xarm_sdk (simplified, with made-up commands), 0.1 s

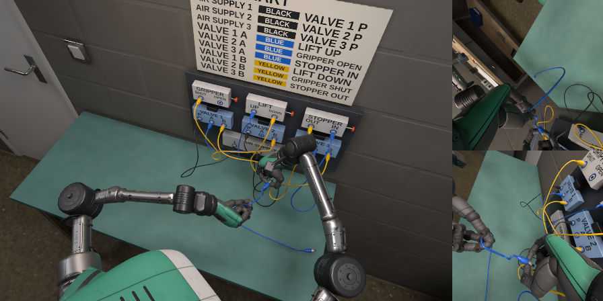R 572 -106 226, -27 -19 -94, 45 84 -30, 1, tips 17 35 106, 19 57 107, 6 45 63, -10 43 56, -22 41 51. L 483 -58 234, 84 -45 -30, 54 62 57, 0, tips 15 -43 125, 24 -48 125, 6 -49 125, -10 -43 56, -22 -41 51. Base. Camera 47 -154 1104, 56 21 -80, 34 -94 -1
right.set_servo_cartesian([571.8, -106.4, 226.1, -162.3, -8.0, 149.0])
right.set_gripper_position(8)
right.move_thumb(17.1, 35.4, 106.0)
right.move_index(18.6, 57.3, 107.5)
right.move_middle(6.5, 45.4, 63.0)
right.move_ring(-10.3, 42.6, 56.3)
right.move_little(-21.8, 41.4, 51.0)
left.set_servo_cartesian([483.1, -58.5, 233.7, 117.5, 50.1, 83.5])
left.set_gripper_position(0)
left.move_thumb(14.5, -43.0, 124.5)
left.move_index(23.5, -47.9, 124.9)
left.move_middle(6.1, -48.5, 125.3)
left.move_ring(-10.0, -43.2, 55.9)
left.move_little(-21.7, -41.5, 50.7)
base.move(0.0, 0.0, 0.0)

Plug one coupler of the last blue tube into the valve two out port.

right.set_servo_cartesian([572.2, -106.7, 225.9, -162.3, -8.0, 149.0])
right.set_gripper_position(0)
right.move_thumb(17.8, 43.6, 102.7)
right.move_index(20.6, 47.3, 101.5)
right.move_ring(-10.6, 42.1, 55.8)
right.move_little(-21.3, 41.0, 51.7)
left.set_servo_cartesian([464.1, -49.6, 232.4, 128.3, 46.7, 91.6])
left.move_thumb(16.3, -55.8, 120.2)
left.move_index(21.3, -41.4, 122.1)
left.move_middle(5.3, -42.6, 122.7)
left.move_ring(-10.1, -43.5, 55.7)
left.move_little(-20.9, -40.6, 51.5)
